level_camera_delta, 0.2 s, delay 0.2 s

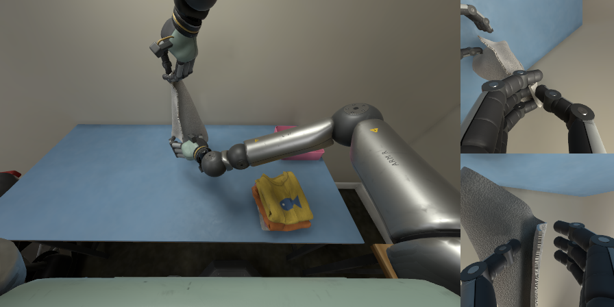R -187 429 447, -61 29 74, -77 0 -63, 45, tips 0 -32 145, 23 30 147, 0 30 146, -23 31 146. L -180 188 491, -53 78 32, -68 -62 39, 0, tips 0 6 143, 23 -3 144, 0 -12 148, -23 -5 144. Base. Head 0 49. Camera 600, 0 75 66, 100 0 0

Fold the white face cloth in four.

R492501510503501502496t500502500i500498500m500498500r500499500 L500500500500500500499t500491495i500499500m500512496r500501500 B500500500 E501500
